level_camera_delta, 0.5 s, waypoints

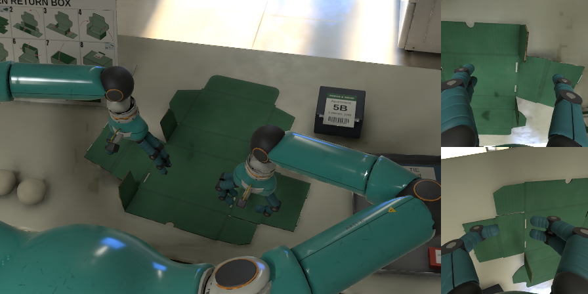R -5 981 694, -22 97 10, -90 -24 37, 46, tips 0 -32 129, 12 31 131, -12 31 131. L -253 950 819, 0 100 1, -92 0 38, 126, tips 0 75 145, 12 -74 146, -12 -73 146. Base. Camera 1061, -4 75 66, 100 6 0

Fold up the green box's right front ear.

R501562484499500500501t500500500i500499500m500499500 L484569466498500501499t500500500i500501500m500500500 B500500500
